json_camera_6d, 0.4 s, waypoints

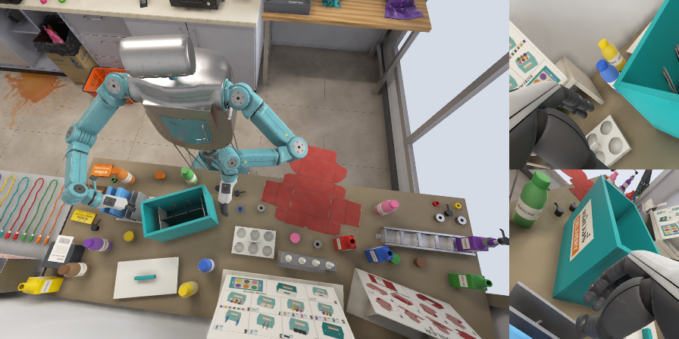R -571 170 1062, 1 38 92, 98 17 -9, 16, tips 15 31 124, 21 62 125, 4 62 125. L -118 129 996, 1 38 93, 12 -92 38, 96, tips 15 12 123, 21 -106 124, 4 -106 125. Base. Camera 1205, -1 -38 -93
{"right": {"position": [-0.571, 0.170, 1.062], "rotation": [0.191, -0.909, 0.372, 0.981, 0.171, -0.086], "gripper": 0.016, "thumb": [0.015, 0.031, 0.124], "index": [0.021, 0.062, 0.125], "middle": [0.004, 0.062, 0.125]}, "left": {"position": [-0.118, 0.129, 0.996], "rotation": [-0.993, -0.107, 0.053, 0.119, -0.919, 0.375], "gripper": 0.096, "thumb": [0.015, 0.012, 0.123], "index": [0.021, -0.106, 0.124], "middle": [0.004, -0.106, 0.125]}, "base": [0.000, 0.000, 0.000]}

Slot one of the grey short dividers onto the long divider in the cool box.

{"right": {"position": [-0.571, 0.187, 1.106], "rotation": [0.127, -0.917, 0.378, 0.992, 0.114, -0.056], "gripper": 0.017, "thumb": [0.015, 0.030, 0.124], "index": [0.021, 0.062, 0.125], "middle": [0.004, 0.062, 0.125]}, "left": {"position": [-0.118, 0.129, 0.996], "rotation": [-0.993, -0.107, 0.052, 0.119, -0.919, 0.375], "gripper": 0.096, "thumb": [0.015, 0.012, 0.123], "index": [0.021, -0.106, 0.124], "middle": [0.004, -0.106, 0.125]}, "base": [0.000, 0.000, 0.000]}
